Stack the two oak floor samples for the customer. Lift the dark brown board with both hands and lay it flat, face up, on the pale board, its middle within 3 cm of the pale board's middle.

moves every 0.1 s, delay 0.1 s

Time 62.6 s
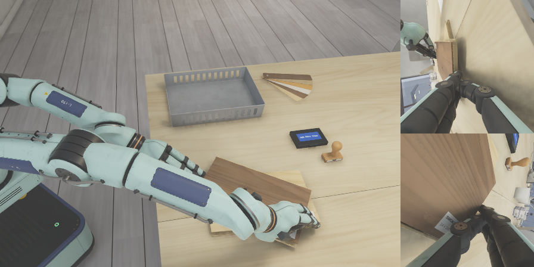C545 R565691351565571527565429527000t500532670i515534691m485534691e435628357 L492693393583551477451586513000t500481672i515481691m485478691e350645437

Rt500509490i500470494m500482496 Lt500476480
Rt500510490i500466492m500483497 Lt500473477
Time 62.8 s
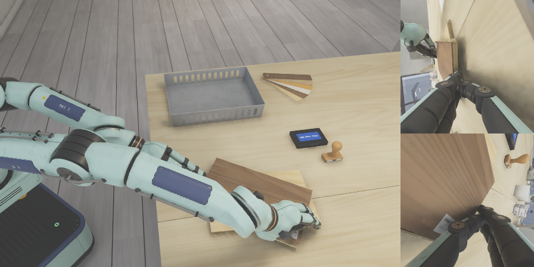C545 R565690351566571526566429526000t500530670i515531690m485531690e435629357 L492693393584550478451586512000t500481672i515481691m485478691e350646435

Rt500512488i500468493m500489500 Lt500474479
R499503502t500515486i500466493 Lt500475479
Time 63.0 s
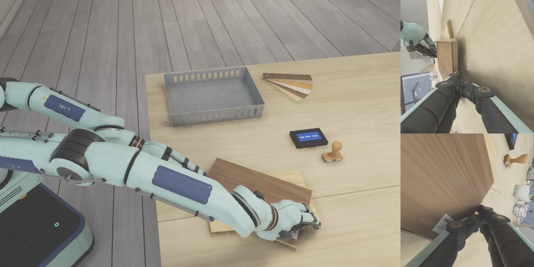C545 R565690351566570526566429526000t500528669i515530690m485529689e435629357 L492693393584550478451586512000t500480672i515481691m485478691e350646435

R502503500t500517484i500465493 Lt500477480
R505501499t500525477i500465492m500486498 L501497498t500478482
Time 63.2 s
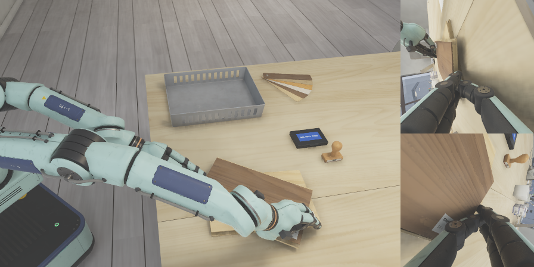C545 R566690351566570526566429526000t500528670i515529690m485530690e435629358 L492693393584550478451586513000t500480673i515480691m485477691e350646435

R504498499t500523484i500473494m500487498 L497495498
R502492500t500521485i500490498 L492494501t500478481e499473511
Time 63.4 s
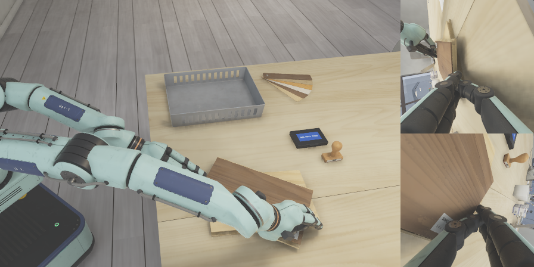C545 R567690350566571527566429526000t500527670i515527691m485530691e436633358 L492693392584550478452587512000t500480672i515479691m485477691e350646435

R498481500t500519486i500494498 L486490504t500479482
R493473499t500513486m500485499 L482486505
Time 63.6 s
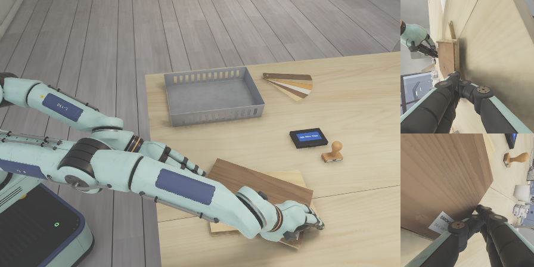C545 R567689350565571527566429526000t500530671i515530691m485531691e437636358 L491691392584550479452587512000t500479672i515477691m485476691e350641437

R489465498t500511487i500491499m500485498 L479477503t500479481
R485461496m500485498 L475470500t500479482
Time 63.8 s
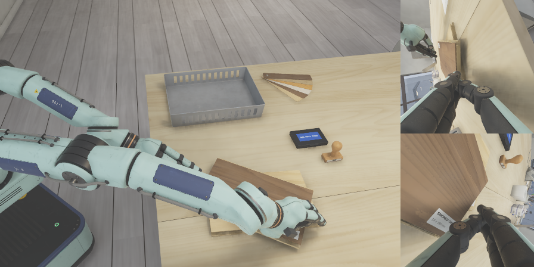C545 R566684350565571527566429527000t500531670i515532690m485533691e436631358 L487689393584549479452587512000t500479672i515477691m485476691e348631439

R480460495t500511490i500492500m500487498 L472464498
R476460494 L468463496
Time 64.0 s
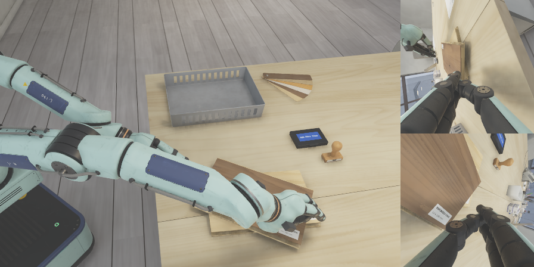C545 R563676349565571527565429527000t500528670i515530690m485530691e433622357 L483682393584549478452587512000t500479672i515477691m485476691e345620437

R472460493m500487497 L464465495
R469463492t500511491 L461469494
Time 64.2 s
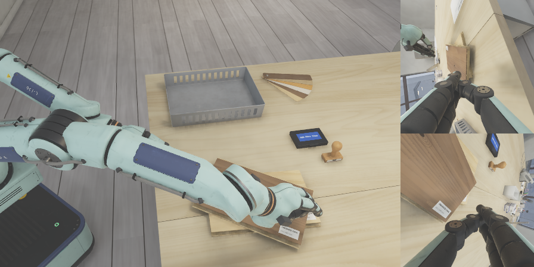C545 R558667348566570527565429527000t500528670i515530691m485530691e429612356 L476674393584549478452587512000t500479672i515477691m485476691e339608433

R465467492t500513490i500492499m500486498 L460473493
R466473494t500511492i500492498m500490500 L463477494
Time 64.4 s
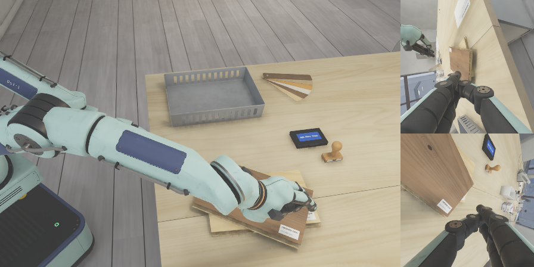C545 R552660346566570527565429527000t500528670i515530691m485528690e423602356 L468668392584549478452587512000t500479672i515477691m485476691e331598427

R472481496t500513490 L471484495
R482490497t500516487 L481491496
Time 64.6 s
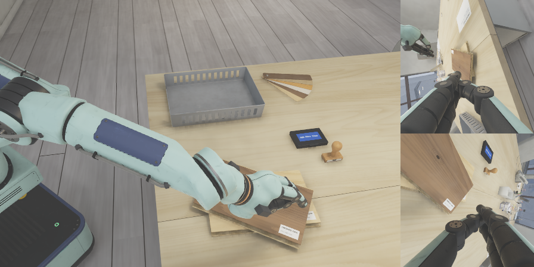C545 R545653345566570527565429527000t500528670i515530690m485530690e416593356 L461662390584549478452587512000t500479672i515477691m485476691e323591421

R492496499t500513490i500493499m500488499 L491497497
Rt500510492i500492500m500488498 L497500499
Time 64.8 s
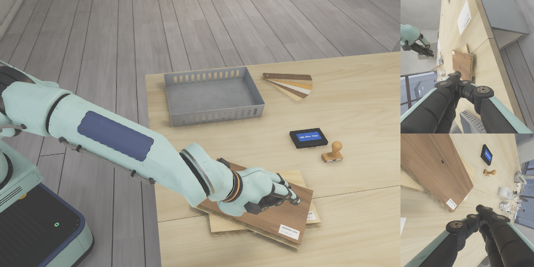C545 R540651344566570527565429527000t500528670i515530690m485531691e412589356 L456660390584549479452587512000t500479672i515477691m485476691e318588418

Ri500492500
Rt500510493i500490500
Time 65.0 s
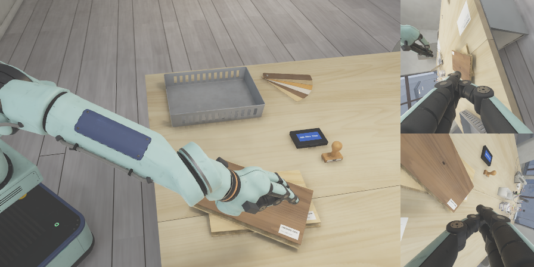C545 R540651344565571527565429527000t500528670i515530690m485531691e412588356 L456660390584550479452587512000t500479672i515477691m485476691e318587418

Ri500492500m500487497
Ri500493500m500487497
